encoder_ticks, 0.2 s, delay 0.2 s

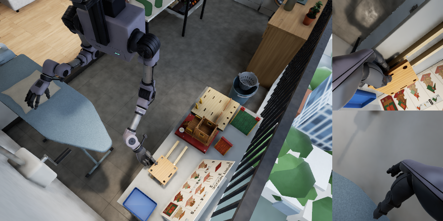R joints -20 8 135 0 -55 0, 418 -301 260, 39 -10 -91, 92 9 38, 96, tips 15 -12 123, 26 105 124, 5 106 125, -16 106 122, -40 102 103. L joints 1 1 63 -54 -64 -77, 387 451 43, 21 97 -7, 1 7 100, 2, tips 15 -45 122, 22 -62 125, 5 -63 124, -12 -41 58, -27 -39 52. Torso joints 619. Base. Camera 779 619 1381, -49 -18 -85, -42 90 6
1819,2139,3584,2046,1424,2053,96,15,-12,123,26,105,124,5,106,125,-16,106,122,-40,102,103,2057,2057,2769,1432,1319,1171,2,15,-45,122,22,-62,125,5,-63,124,-12,-41,58,-27,-39,52,619,0,0,2048

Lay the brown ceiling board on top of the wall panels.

1820,2139,3584,2046,1424,2052,96,15,-12,123,26,105,124,5,106,125,-16,106,122,-40,102,103,2018,2052,3003,1476,1193,1014,0,18,-69,111,21,-48,119,5,-53,120,-12,-42,56,-27,-40,51,619,0,0,2048
